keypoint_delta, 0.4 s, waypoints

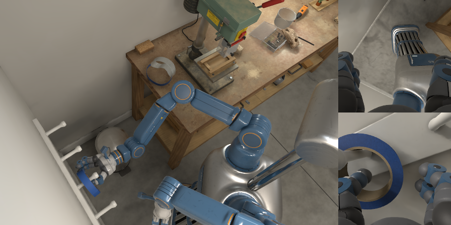R -195 1111 300, -80 -13 -59, -58 42 70, 68, tips 0 -46 116, 15 45 117, -15 45 118. L 92 1044 177, 0 100 0, 15 0 99, 115, tips 0 72 116, 15 -71 117, -15 -71 117. Camera 1433, 10 88 47, 99 -11 0

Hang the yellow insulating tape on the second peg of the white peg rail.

R612511614512538481504530490t500499500i500500500m500501500 L500500500
